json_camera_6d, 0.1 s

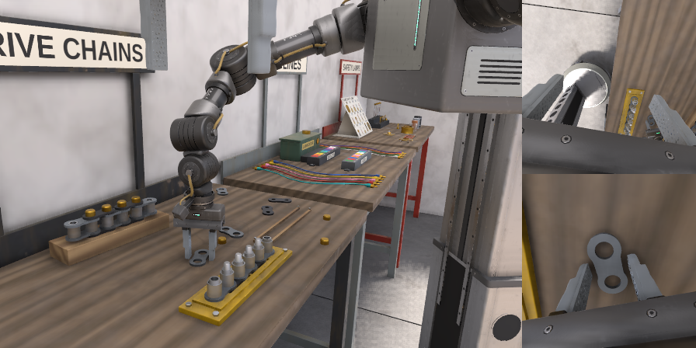R -144 189 957, -3 97 25, -99 -6 11, 46. L -52 -104 362, -2 97 25, -83 -16 53, 110. Base. Camera 440, 3 -97 -25
{"right": {"position": [-0.144, 0.189, 0.957], "rotation": [-0.118, 0.246, -0.962, -0.993, -0.055, 0.108], "gripper": 0.046}, "left": {"position": [-0.052, -0.104, 0.362], "rotation": [-0.556, 0.198, -0.807, -0.831, -0.161, 0.533], "gripper": 0.110}, "base": [0.000, 0.000, 0.000]}

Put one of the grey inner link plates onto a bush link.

{"right": {"position": [-0.145, 0.189, 0.957], "rotation": [-0.126, 0.246, -0.961, -0.992, -0.057, 0.115], "gripper": 0.008}, "left": {"position": [-0.052, -0.104, 0.362], "rotation": [-0.556, 0.198, -0.807, -0.831, -0.161, 0.533], "gripper": 0.110}, "base": [0.000, 0.000, 0.000]}
